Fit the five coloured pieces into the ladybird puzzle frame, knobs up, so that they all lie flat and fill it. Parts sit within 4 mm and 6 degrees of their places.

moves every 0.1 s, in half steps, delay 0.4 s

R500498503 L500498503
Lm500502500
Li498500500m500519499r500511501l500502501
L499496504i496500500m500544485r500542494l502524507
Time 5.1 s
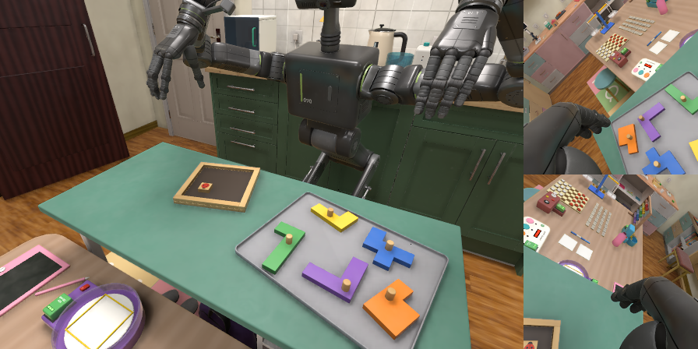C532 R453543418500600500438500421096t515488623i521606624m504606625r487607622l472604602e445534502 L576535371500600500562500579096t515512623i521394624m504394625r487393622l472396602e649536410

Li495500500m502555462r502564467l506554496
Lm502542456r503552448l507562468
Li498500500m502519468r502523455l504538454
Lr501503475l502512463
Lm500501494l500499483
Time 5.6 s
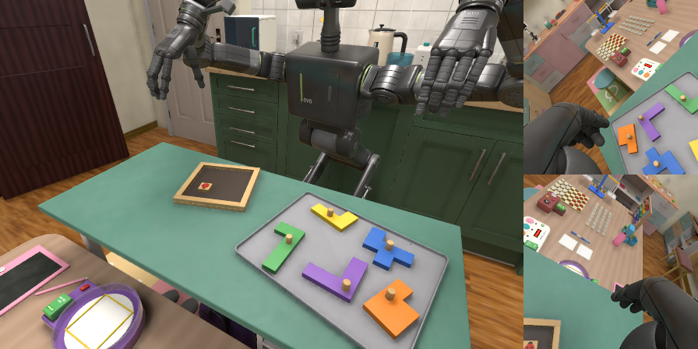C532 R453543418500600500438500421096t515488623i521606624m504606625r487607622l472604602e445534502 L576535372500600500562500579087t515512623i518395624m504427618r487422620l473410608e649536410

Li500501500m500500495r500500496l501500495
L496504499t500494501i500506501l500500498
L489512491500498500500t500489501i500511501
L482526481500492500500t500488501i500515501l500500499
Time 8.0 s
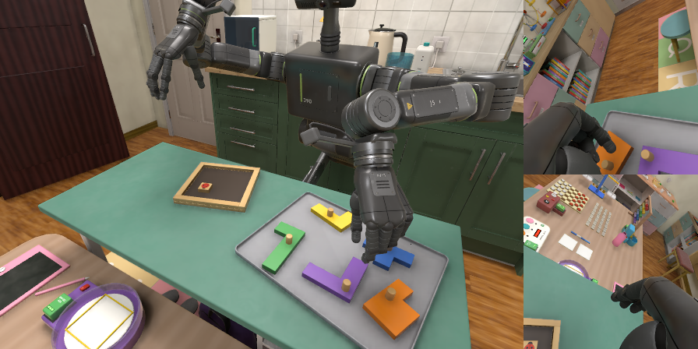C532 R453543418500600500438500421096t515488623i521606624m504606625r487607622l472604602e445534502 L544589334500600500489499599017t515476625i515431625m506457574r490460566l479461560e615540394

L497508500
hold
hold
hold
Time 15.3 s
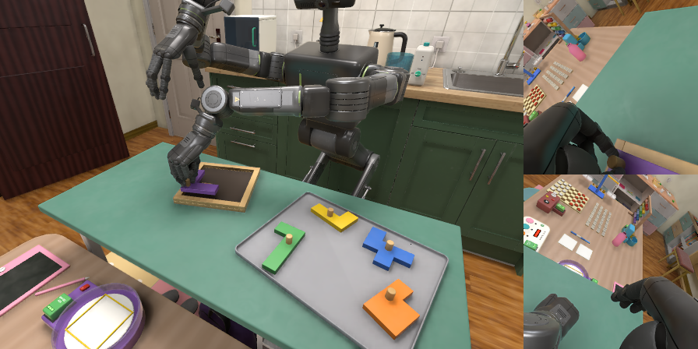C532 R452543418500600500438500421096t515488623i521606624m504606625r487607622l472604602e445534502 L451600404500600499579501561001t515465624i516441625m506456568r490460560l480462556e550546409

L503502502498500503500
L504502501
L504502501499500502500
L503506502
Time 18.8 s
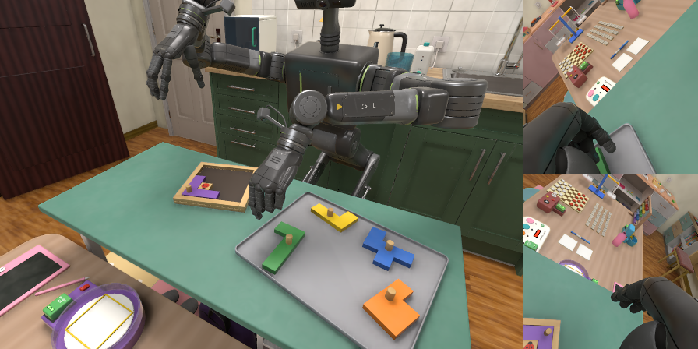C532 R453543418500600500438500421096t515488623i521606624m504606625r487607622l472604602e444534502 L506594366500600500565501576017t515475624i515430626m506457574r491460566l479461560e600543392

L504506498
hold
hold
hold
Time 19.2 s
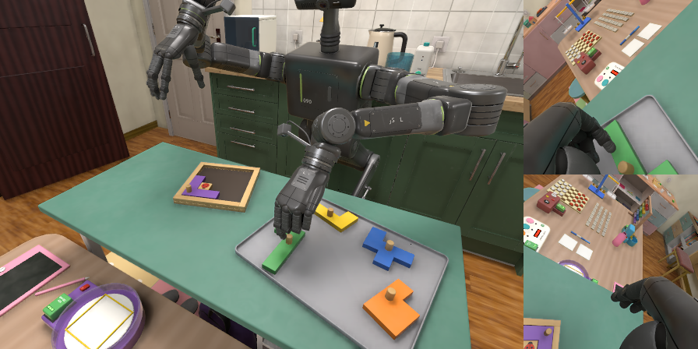C532 R453543418500600500438500421096t515488623i521606624m504606625r487607622l472604602e445534502 L516600358499600500562500578017t515475624i515430626m506457574r491460566l479461560e610546392

hold
L499498504
L496498505
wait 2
L500496503
hold
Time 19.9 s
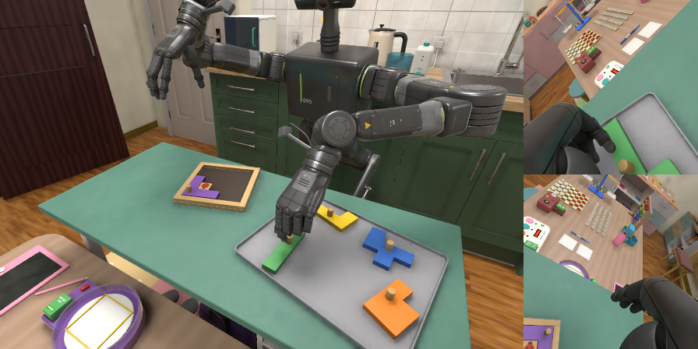C532 R453543418500600500438500421096t515488623i521606624m504606625r487607622l472604602e445534502 L517601358500600500562500579017t515475624i515430626m506457574r491460566l479461560e610547392

L500498503t500499501i500504500
L502508501t500497501i500506500
L502520501t500496500i500506499
L502526501t500494500i500507500
L500520500t500494500i500506500
L502510501
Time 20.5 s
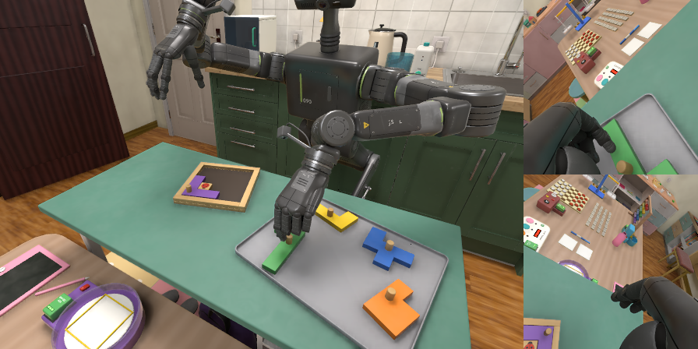C532 R453543418500600500438500421096t515488623i521606624m504606625r487607622l472604602e445534502 L516601359500600500562500578016t515475624i515431626m506457574r491460566l479461560e610547392

L500502503t500495500i501506500
Lt500494500i500503500
Lt501496498i501505498
Lt501492497i501510496m500500498r500500498l500500498
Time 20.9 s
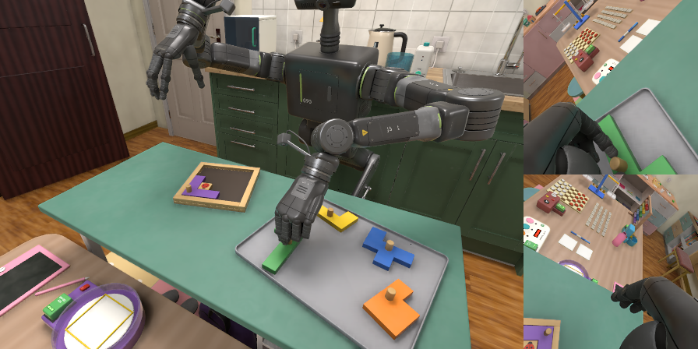C532 R453543418500600500438500421096t515488623i521606624m504606625r487607622l472604602e445534502 L516605358500600500562500579007t515469625i515439626m506457574r491460566l479461560e610549392

Lt502487495i503514494m500500497r500500497
Lm500500497l501500497
Li502512496m500500497r499500497
Lm500500497r499500497l501499497
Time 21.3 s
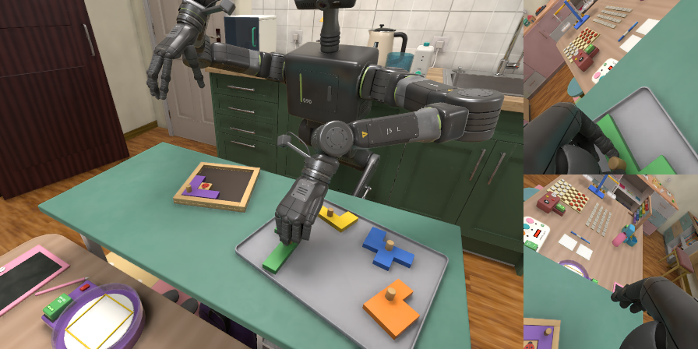C532 R453543418500600500438500421096t515488623i521606624m504606625r487607622l472604602e445534502 L516606358500600500562500579003t515467625i516441626m506457574r491460566l479461560e610549392

Lm500500497
Lm500500497r500500497l500500498
Ll501501501
Ll501501501
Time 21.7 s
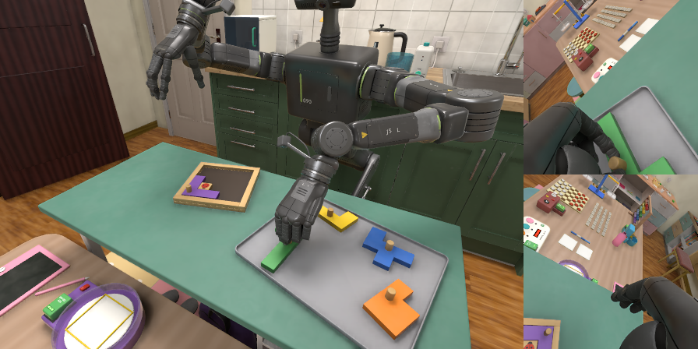C532 R453543418500600500438500421096t515488623i521606624m504606625r487607622l472604602e445534502 L516606358500600500562500579002t515466624i517443625m506456571r490460563l479461557e610549392

hold
Ll501501501
hold
hold
hold
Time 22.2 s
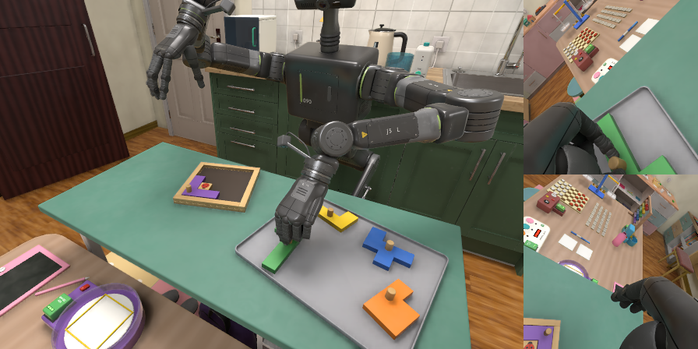C532 R453543418500600500438500421096t515488623i521606624m504606625r487607622l472604602e445534502 L516606358500600500562500578002t515466624i516442625m507456567r490460560l479461556e610549392

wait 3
L500482503
L499464504
L494440518500496500500e493472502
L483430538500494500500e480464502
L471434566500488500500e470464502
L460454589500484500500e456472501
L456474600500480500500e440478501
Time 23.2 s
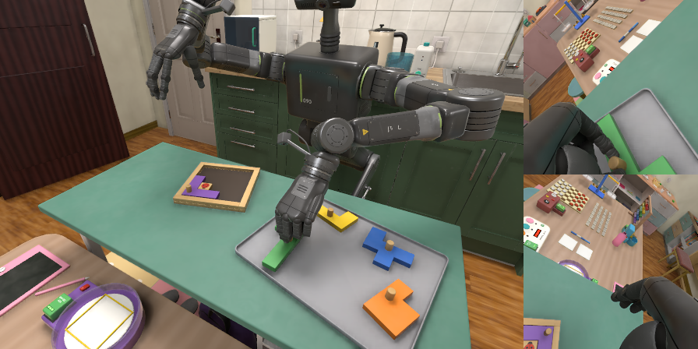C532 R453543418500600500438500421096t515488623i521606624m504606625r487607622l472604602e445534502 L516603358500600500562500579002t515466624i516442625m507456567r490460560l480462556e610548392

L452484602500480500500e431478504
L454492604500480500500e425476507
L454496606500480500500
L455500605500480500500
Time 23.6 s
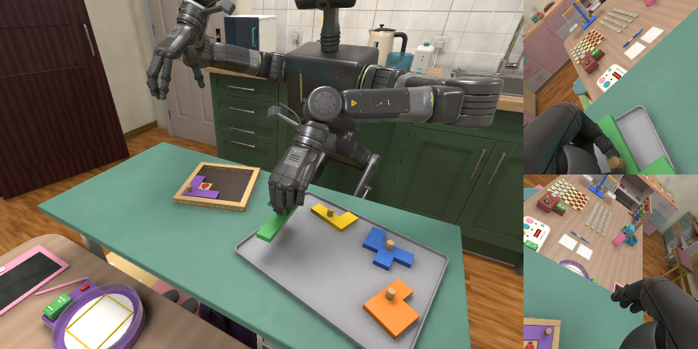C532 R453543418500600500438500421096t515488623i521606624m504606625r487607622l472604602e444534502 L512592369499600500556500583002t515466624i516442625m507456567r490460560l480462556e606541393

L454500604500480500500
L454506604500480500500
L455512602499482502500e403494533
L460522593499484502500
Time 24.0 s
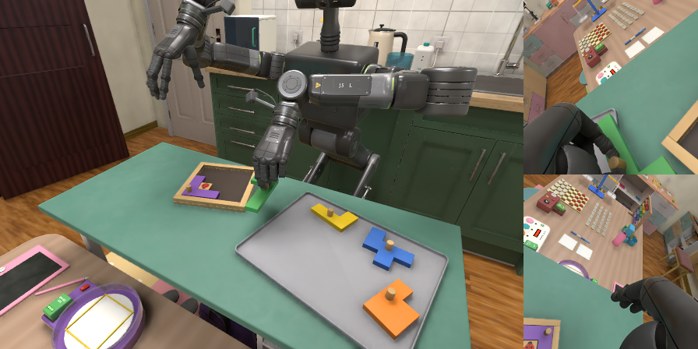C532 R453543418500600500438500421096t515488623i521606624m504606625r487607622l472604602e445534502 L502590390499600500544501590002t515466624i516442625m507456567r490460560l480462556e591537394

L468532579500486500500
L480538551
L490536525502496501500
L498522506
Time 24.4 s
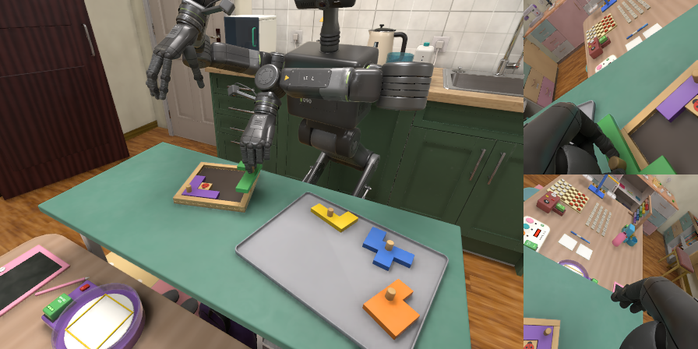C532 R452543418500600500438500421096t515488623i521606624m504606625r487607622l472604602e445534502 L493592410499600499531501595002t515466624i516442625m507456567r490460560l480462556e572536399

hold
L503498500
hold
hold
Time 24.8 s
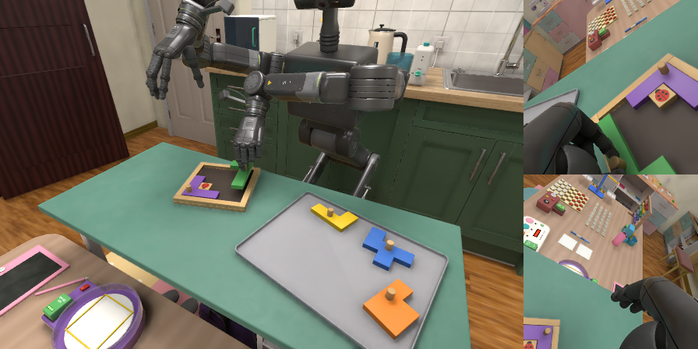C532 R452543418500600500438500421096t515488623i521606624m504606625r487607622l472604602e445534502 L488599421499600499525502597002t515466624i516442625m507456567r490460560l480462556e561539403

hold
hold
L504498498
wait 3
L503498502
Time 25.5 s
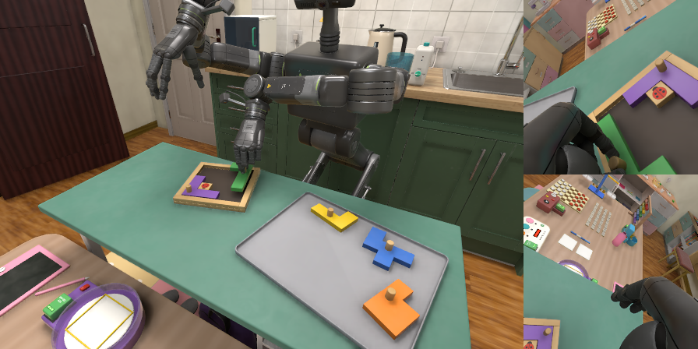C532 R452543418500600500438500421096t515488623i521606624m504606625r487607622l472604602e445534502 L488600421498600499525501597002t515466624i516442625m507456567r490460560l480462556e561540403

L503500502499500502500
L503502502
L502502501
L502506501
L502508501
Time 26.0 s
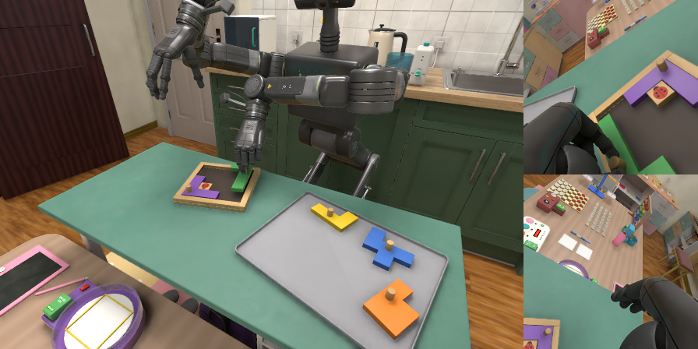C532 R452543418500600500438500421096t515488623i521606624m504606625r487607622l472604602e445534502 L488600421498600499525501597002t515466624i516442625m507456567r490460560l480462556e561540403

L503512502
L503512502
L503510502
L503508502
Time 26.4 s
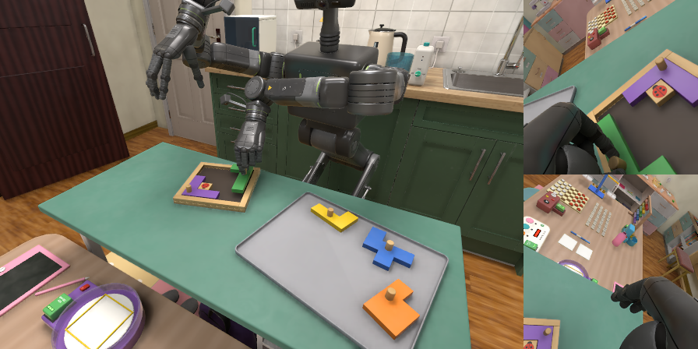C532 R452543418500600500438500421096t515488623i521606624m504606625r487607622l472604602e445534502 L488602421498600499525502597002t515466624i516442625m507456567r490460560l480462556e561541403

hold
hold
hold
L503500500t501491497i501509497l500501501
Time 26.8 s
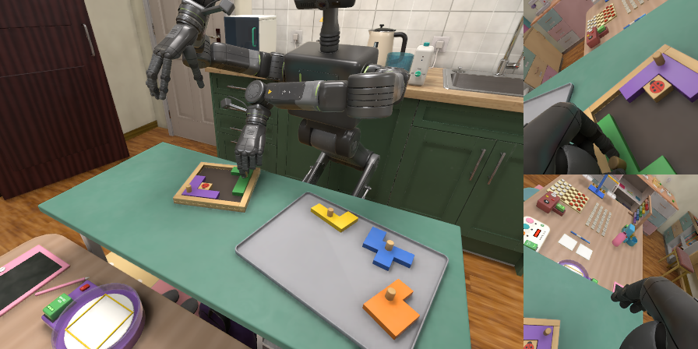C532 R452543418500600500438500421096t515488623i521606624m504606625r487607622l472604602e445534502 L488604421498600499525502597002t515466624i516442625m507456567r490460560l480462556e561542403

Lt500497499i500503499l500500501
Lt500501500i500499500l500499500
L503494500t500501500i500498500l500499500e498492503
L503480500t500502500i500498500
L508462496t500502500i500498500
L529448480t500505500i499494500m500500501r500500501
L555446457500502500500t500507500i499491500m500500502r500500503l501500502
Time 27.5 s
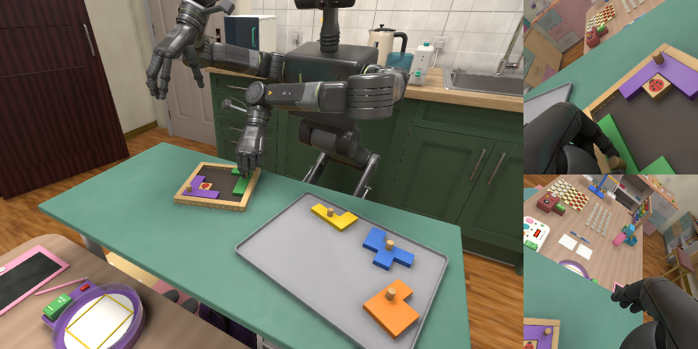C532 R452543418500600500438500421096t515488623i521606624m504606625r487607622l472604602e445534502 L489605421498600499525502597004t515467624i516442626m507456567r490460560l479462556e561543403

L578456437r500500504e597478465
L590472428m500500502r500500504e611482466
L592484425501502498500m500500502r500500502l500500501
L592488425m500500502r500500502l500500501
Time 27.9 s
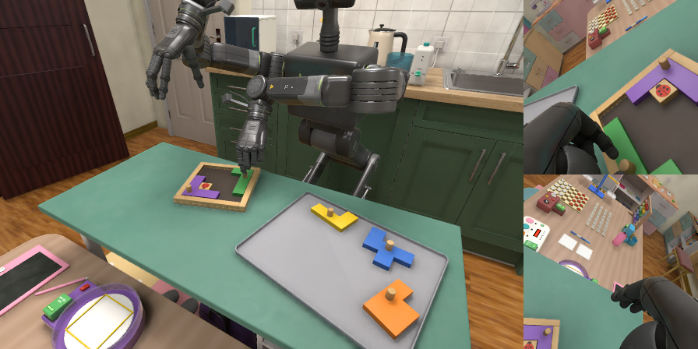C532 R452543418500600500438500421096t515488623i521606624m504606625r487607622l472604602e445534502 L490599420498600499525502597008t515470624i516439626m507456567r490460560l479461556e563539402

L592490425m500500502r500500502
L592492425498502499500m500500502e623512493
L591494427m500500502e618514502
L591496427500502500500m500500502e617516511
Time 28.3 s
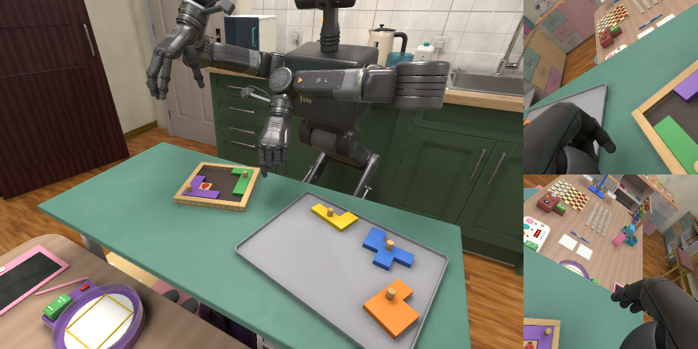C532 R453543418500600500438500421096t515488623i521606624m504606625r487607622l472604602e445534502 L507593406498600499526502596017t515476624i515431626m507456570r490460564l479462558e585535395

L592500425501502498500m500500502e613518518
L592500425
L592500425500502497500
L591508427
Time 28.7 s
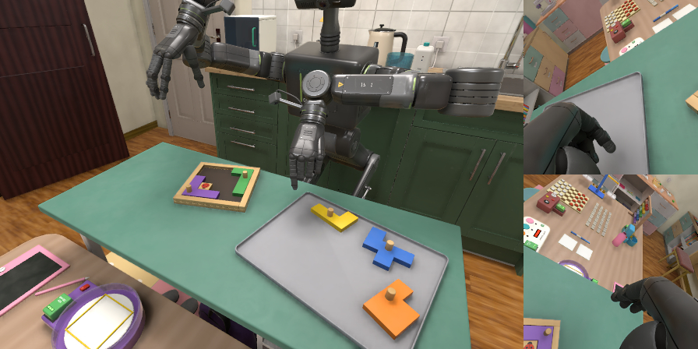C532 R453543418500600500438500421096t515488623i521606624m504606625r487607622l472604602e445534502 L525592391498600499528502596018t515476624i515431626m507457572r490460566l479462559e609538394

L590508426500504500500
L588508427
L587514431498502499500
L580522438
